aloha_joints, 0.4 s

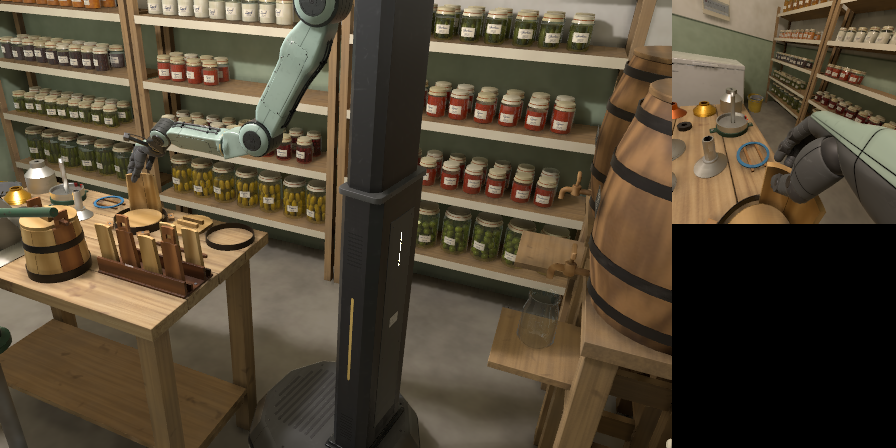R joints -11 21 68 -24 -45 66, 781 96 151, 34 26 -90, 79 -61 12, 19, tips 19 37 149, 31 75 150, 8 75 150, -13 48 79. Torso joints 823. Base. Camera -713 1124 837, 49 -75 -45, -83 -56 3
[-0.185, 0.375, 1.193, -0.427, -0.786, 1.143, 0.16, 0.019, 0.037, 0.149, 0.031, 0.075, 0.150, 0.008, 0.075, 0.150, -0.013, 0.048, 0.079, 0.823, 0.000, 0.000, 0.000]

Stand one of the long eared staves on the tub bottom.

[-0.217, 0.348, 1.344, -0.429, -0.927, 1.153, 0.21, 0.019, 0.034, 0.149, 0.030, 0.078, 0.150, 0.008, 0.078, 0.150, -0.013, 0.048, 0.079, 0.823, 0.000, 0.000, 0.000]
